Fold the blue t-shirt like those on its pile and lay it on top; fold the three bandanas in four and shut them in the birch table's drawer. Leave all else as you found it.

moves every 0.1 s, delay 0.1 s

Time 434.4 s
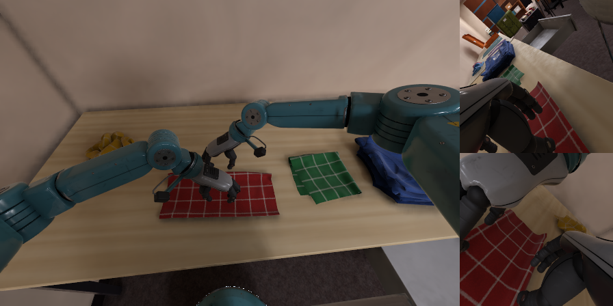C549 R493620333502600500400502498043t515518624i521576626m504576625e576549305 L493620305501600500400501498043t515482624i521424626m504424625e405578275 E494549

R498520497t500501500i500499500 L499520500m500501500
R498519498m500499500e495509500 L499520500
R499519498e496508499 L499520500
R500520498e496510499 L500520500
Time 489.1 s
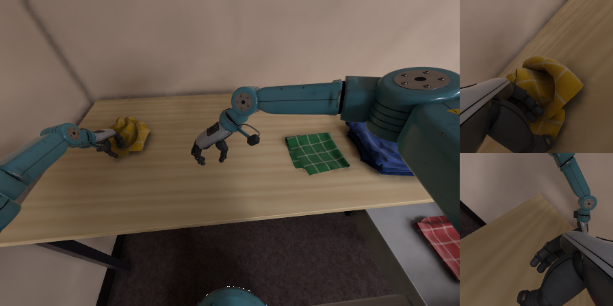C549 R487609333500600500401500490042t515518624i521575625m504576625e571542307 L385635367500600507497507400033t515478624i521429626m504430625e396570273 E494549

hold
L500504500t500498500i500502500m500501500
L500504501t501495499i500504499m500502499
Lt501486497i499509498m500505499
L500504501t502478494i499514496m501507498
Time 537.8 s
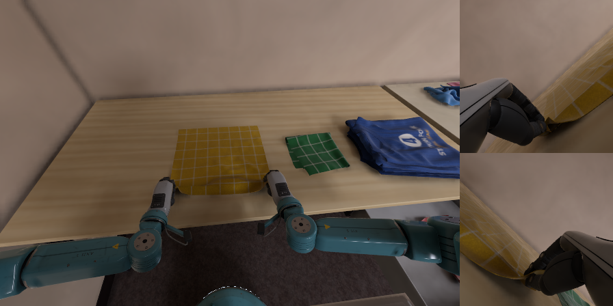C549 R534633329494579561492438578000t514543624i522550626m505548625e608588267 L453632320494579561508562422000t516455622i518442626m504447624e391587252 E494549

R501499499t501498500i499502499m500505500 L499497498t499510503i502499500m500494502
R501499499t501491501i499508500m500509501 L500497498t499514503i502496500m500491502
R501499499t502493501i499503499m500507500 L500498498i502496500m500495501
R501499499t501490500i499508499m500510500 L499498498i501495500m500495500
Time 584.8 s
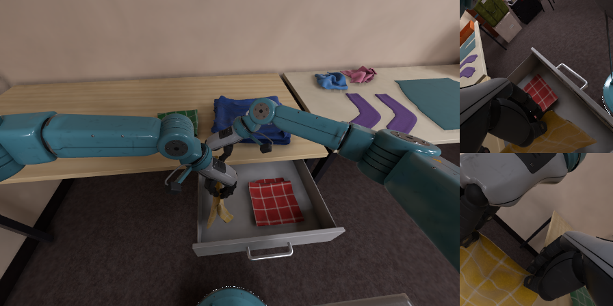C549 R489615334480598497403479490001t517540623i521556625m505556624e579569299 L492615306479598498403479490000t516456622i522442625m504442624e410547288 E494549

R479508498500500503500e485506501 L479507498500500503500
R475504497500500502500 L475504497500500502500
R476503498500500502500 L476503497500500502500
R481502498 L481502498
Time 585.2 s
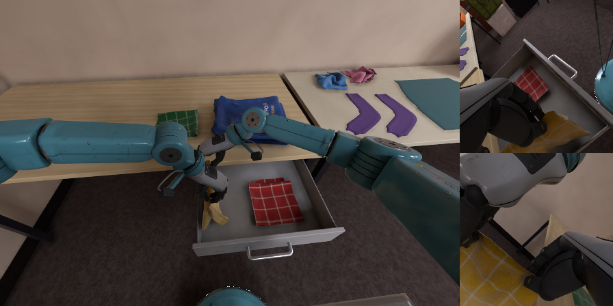C549 R480618333476597497404476490001t517540623i521556625m505556624e572571300 L483618305476597498404475490000t516456622i522442625m504442624e404547285 E494549

R486502499 L486502499
R492501499
hold
R500500500500500501500 L500500500500500501500
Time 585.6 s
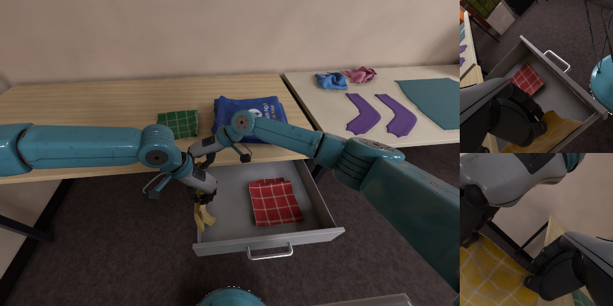C549 R475619333475597497404475490001t517540623i521556625m505556624e569572300 L478619304475597498404475490000t516456622i522442625m504442624e401548283 E494549

hold
hold
hold
hold
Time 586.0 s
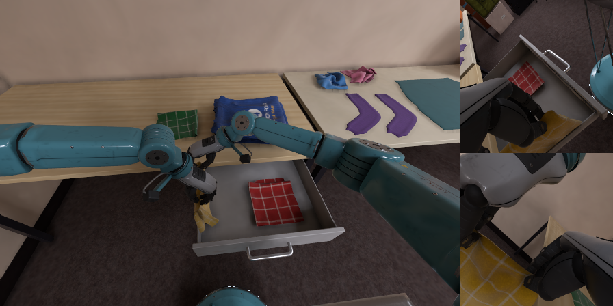C549 R475619333474597497404474490001t517540623i521556625m505556624e569572300 L478619304474597498404474490000t516456622i522442625m504442624e401547283 E494549

hold
hold
hold
hold
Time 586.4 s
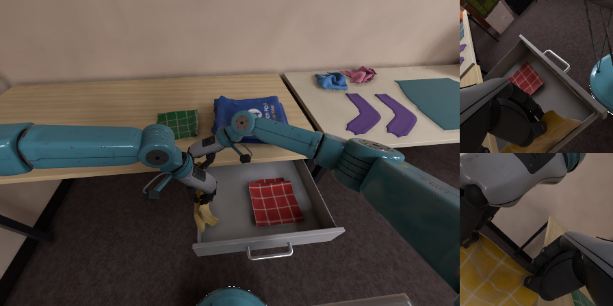C549 R475619333474597497404474490001t517540623i521556625m505556624e569572300 L478619304474597498404474490000t516456622i522442625m504442624e402547283 E494549

hold
hold
hold
hold
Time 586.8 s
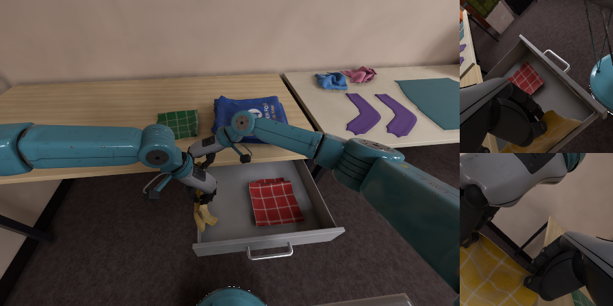C549 R475619333474597497404474490001t517540623i521556625m505556624e569572300 L478619304474597498404474490000t516456622i522442625m504442624e401547283 E494549

hold
hold
R500503500 L499503500
R499506500 L499506500
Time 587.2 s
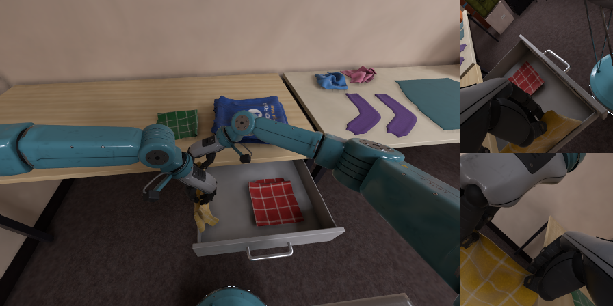C549 R475619333474597497404474490001t517540623i521556625m505556624e569572300 L478619304474597498404474490000t516456622i522442625m504442624e401548283 E494549

R498511501 L498511501
R498513501 L498513501
R501513501 L501513501
R505511501 L506511501
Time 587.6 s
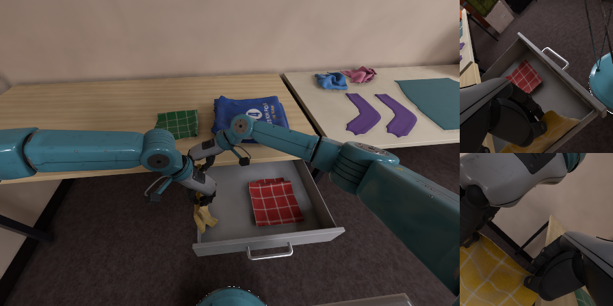C549 R474623333474597497404474490001t517540623i521556625m505556624e567575299 L477623305474597497404474490000t516456622i522442625m504442624e402550283 E494549

R510509502 L510509501
R513508502500500501500 L512507501500500501500
R514507501 L513507501e515501508
R513507501500500501500 L514507501500500501500
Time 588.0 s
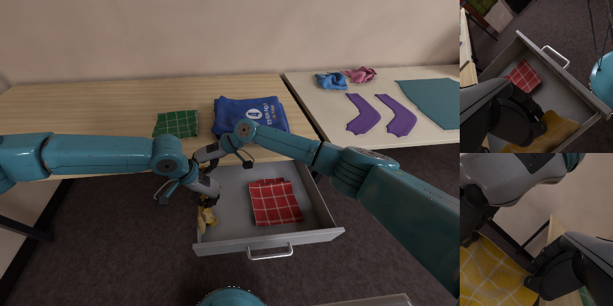C549 R479627334473596497404473490001t517540623i521556625m505556624e570577297 L481627305473596497404473490000t516456622i522442625m504442624e407552286 E494549

R514506502 L514506502
R514506502 L514506502
R514506501 L514505501
R514505501e510499498 L514505501
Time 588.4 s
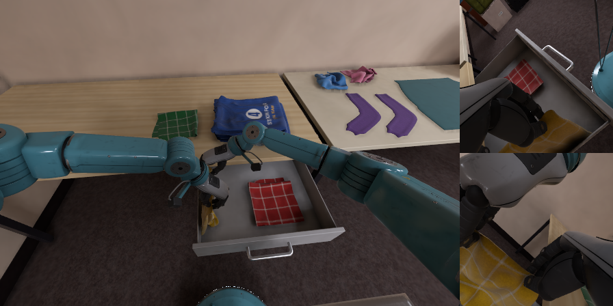C549 R484630334473596497404473490001t517540623i521556625m505556624e574579296 L487630306472596497404472490000t516456622i522442625m504442624e413554288 E494549

R514505502 L514505501
R514505502 L514506502
R514506501 L515506501
R514505501 L514505501
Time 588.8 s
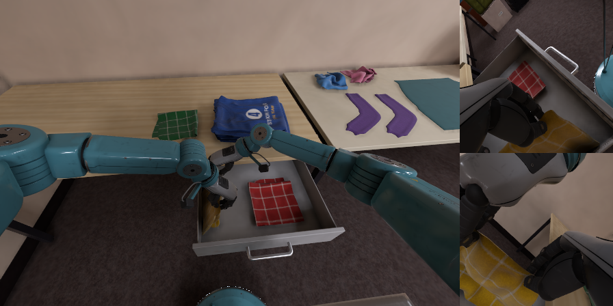C549 R490632335473596497404473490001t517540623i521556625m505556624e578579295 L493632307472596497404472490000t516456622i522442625m504442624e418556290 E494549

R511504501 L511504501
R508503501 L508503501
hold
hold
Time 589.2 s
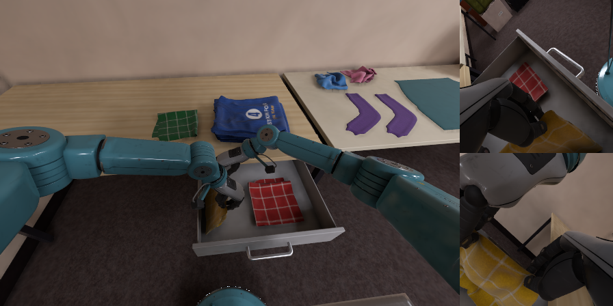C549 R494634335473596497404473490001t517540623i521556625m505556624e580580294 L497634307472596497404472490000t516456622i522442625m504442624e422558291 E494549

hold
L500500500
hold
R500498500 L500498500
R499494500 L499494500
R497490500 L497490500
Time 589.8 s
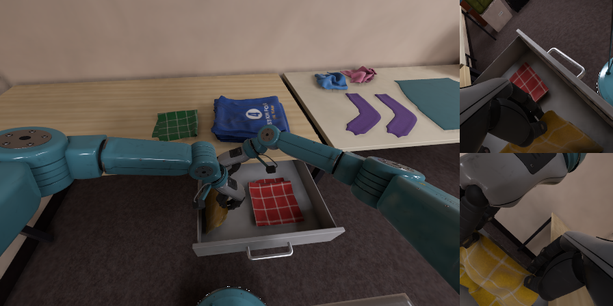C549 R494633335473596497404473490001t517540623i521556625m505556624e580579294 L497633307473596497404472490000t516456622i522442625m504442624e421557290 E494549

R495485500 L495485500
R494483500 L494482500
R494482500 L494482500
R494482500 L494483500
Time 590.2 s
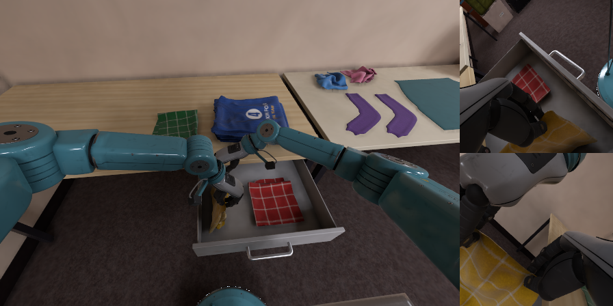C549 R492627335473596497404473490001t517540623i521556625m505556624e580576295 L495627307473596498404473490000t516456622i522442625m504442624e418553290 E494549

R494483501 L493483501e494487500
R491485500500500501500 L491485500499500501500
R486488499e493493506 L487488500
R484491499e491494506 L484490499
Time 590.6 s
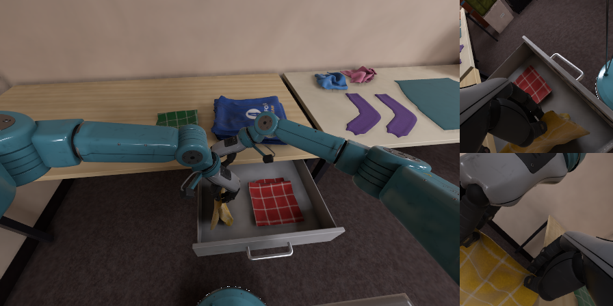C549 R489620335472596497405472490001t517540623i521556625m505556624e579574297 L492620307472596497405472490000t516456622i522442625m504442624e414549290 E494549

R483491500500500501500e489495505 L484491499500500501500
R483493499 L484494499
R483496499500500502500 L483497499500500502500
R482500498 L481500498
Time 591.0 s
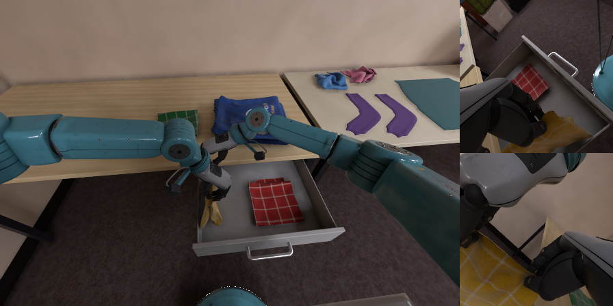C549 R482617335471596497405471490001t517540623i521556625m505556624e574572299 L485617307471596497405471490000t516456622i522442625m504442624e409547287 E494549

R482502498 L481501498
R483502498500500501500 L484502498499500501500
R487501499 L488502498
R492501500 L492501499500500501500
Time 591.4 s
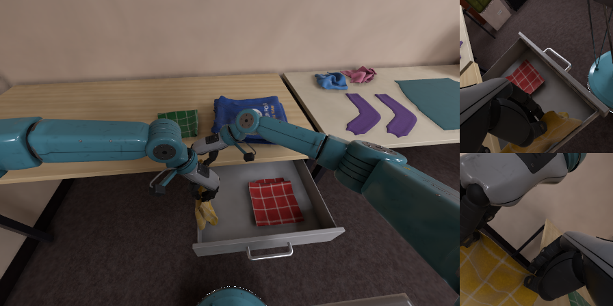C549 R475618334470595497405469490001t517540623i521556625m505556624e569573299 L478618306470595497405469490000t516456622i522442625m504442624e404547285 E494549

L496500500
hold
hold
hold
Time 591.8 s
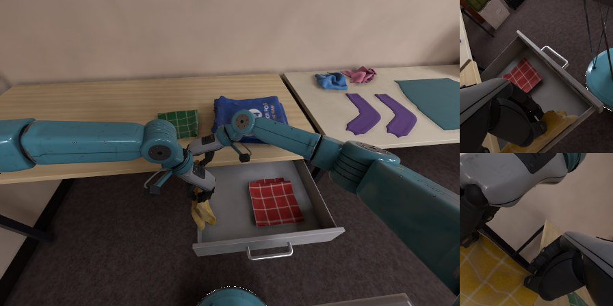C549 R473618334469595497405469490001t517540623i521556625m505556624e568574299 L476618306469595497406469490000t516456622i522442625m504442624e403546284 E494549

hold
hold
hold
hold
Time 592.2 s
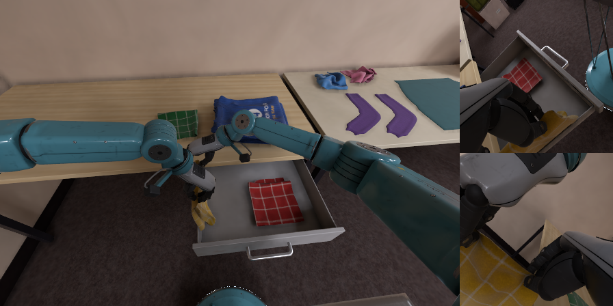C549 R473618334469595497405469490001t517540623i521556625m505556624e568574299 L476618306469595497406469490000t516456622i522442625m504442624e403546284 E494549

hold
R503499500500500501500 L503500500500500501500
R506499501499500503500 L506499501500500503500
R509499501499500505500 L509499501500500504500
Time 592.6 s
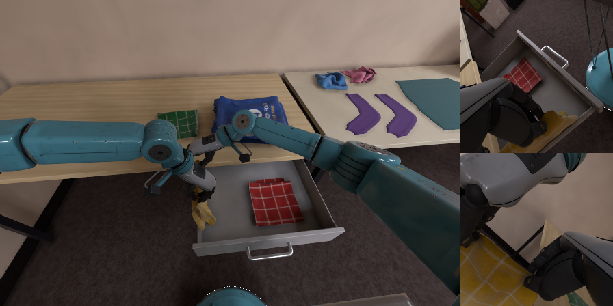C549 R474618334468595497406468490001t517540623i521556625m505556624e569574299 L477618306468595497406468490000t516456622i522442625m504442624e405546285 E494549

R511499501499500506500 L511499501499500505500
R513499501500500506500 L512499501499500506500
R513499501500500506500t502523490 L513498501499500507500
R513500502499500506500 L513499501500500507500e523493510
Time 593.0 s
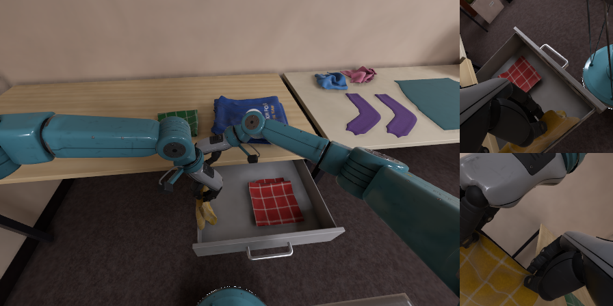C549 R479617335461592496409461490000t517540623i521556625m505556624e574578296 L481617306461592496409461490000t516456622i522442625m504442624e413545289 E494549

R512500502499500506500m500492497 L513500502500500506500e523494509
R513501502499500506500i498482492 L512501502499500506500
R512501501499500506500 L513501501499500506500
R510501501499500505500 L511501500500500505500
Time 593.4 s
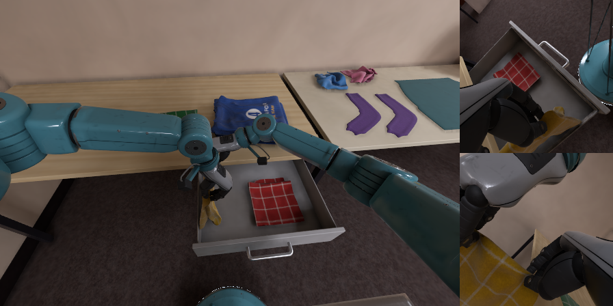C549 R483617335453588495412453491000t516541623i519556625m505556625e578581293 L486617307452588495413452491000t516456622i522442625m504442624e422543293 E494549

R507501501500500504500 L508501500500500503500
hold
R501500500
hold
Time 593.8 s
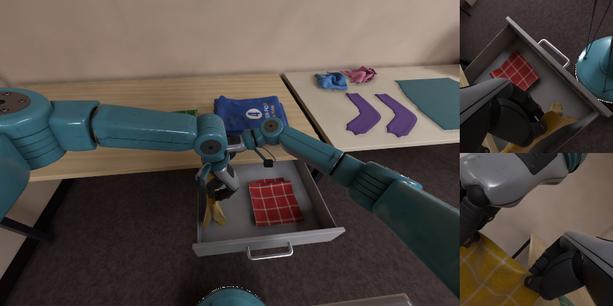C549 R486617335449586495415449491000t516541623i517556625m505555625e579582292 L489617307449586494415449491000t516456622i522442625m504442624e426543293 E494549

hold
hold
hold
hold
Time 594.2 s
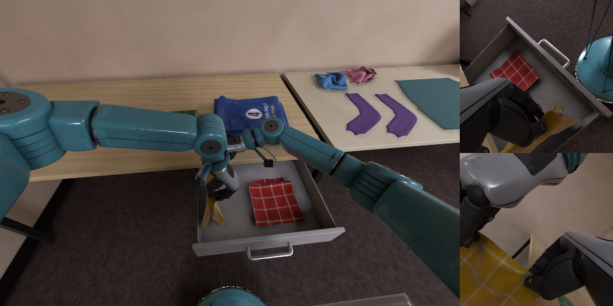C549 R486617335449586495415449491000t516541623i517556625m505555625e579582292 L489617307449586495415449491000t516456622i522442625m504442624e426543293 E494549

R499500501
hold
R499500500
hold
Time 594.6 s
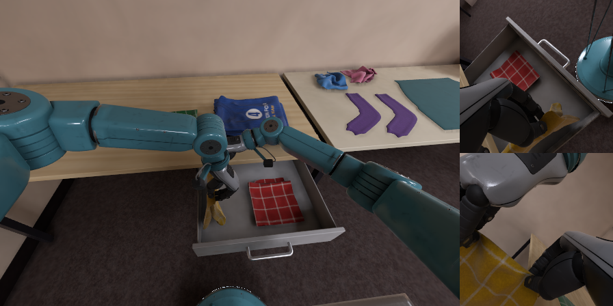C549 R486617335449586495415449491000t516541623i517556625m505555625e579582292 L489617307449586495415449491000t516456622i522442625m504442624e426543293 E494549

R500500500
hold
hold
hold
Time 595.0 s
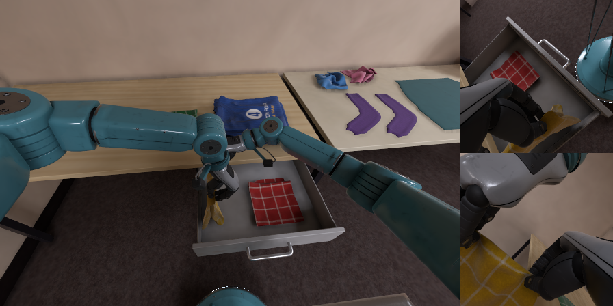C549 R486617335449586495415449491000t516541623i517556625m505555625e579582292 L489617307449586495415449491000t516456622i522442625m504442624e426543293 E494549

hold
hold
hold
hold
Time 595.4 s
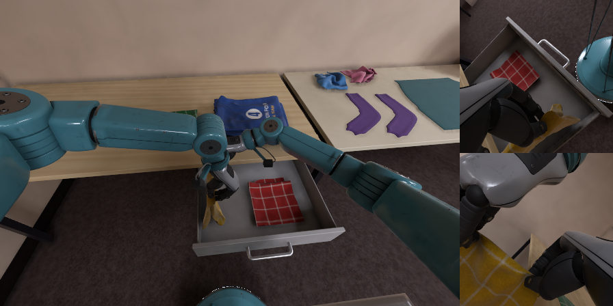C549 R486617335449586495415449491000t516541623i517556625m505555625e579582292 L489617307449586495415449491000t516456622i522442625m504442624e426543293 E494549

hold
hold
hold
hold
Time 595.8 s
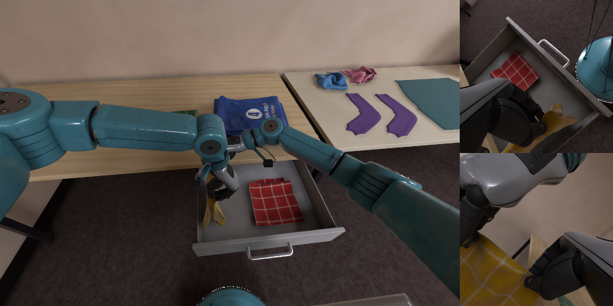C549 R486617335449586495415449491000t516541623i517556625m505555625e579582292 L489617307449586495415449491000t516456622i522442625m504442624e426543293 E494549

R499494500500500499500e503492504 L500494499500500499500
R498486499500500497500e505486507 L498487498500500497500
R497478498501500494500e505481509 L497478497501500494500
R495474497501500492500 L495473496501500492500
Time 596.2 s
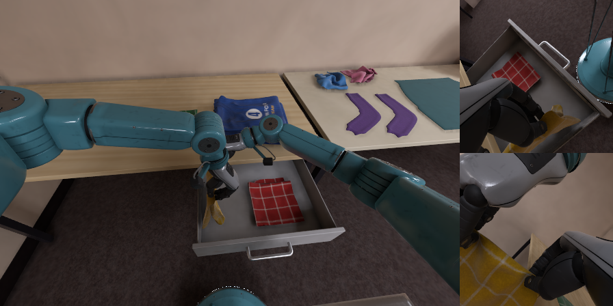C549 R485614335451587495413451491000t516541623i517556625m505555625e580578295 L488614307452587495413451491000t516456622i522442625m504442624e422541292 E494549

R492472497501500491500 L491472496501500492500
R487474497501500491500 L487474497500500492500
R482476497500500492500 L482477497500500492500
R478479497500500492500 L478480497501500492500
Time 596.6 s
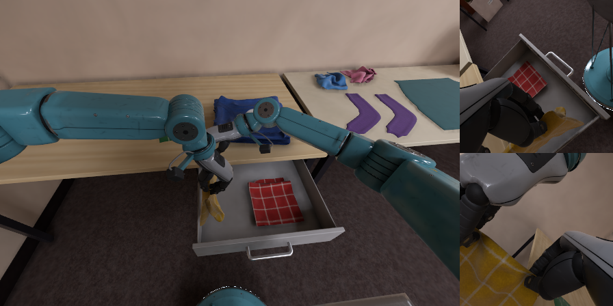C549 R481603334463593496408462490000t516540623i517556625m505555625e578568300 L485603305463593496408463490000t516456622i522442625m504442624e410538288 E494549

R475487497501500494500 L475488496501500494500
R472495497501500496500 L473495496500500496500
R471501497500500497500 L471502497e472501482
R471504498e474494504 L471505498500500498500e475501482
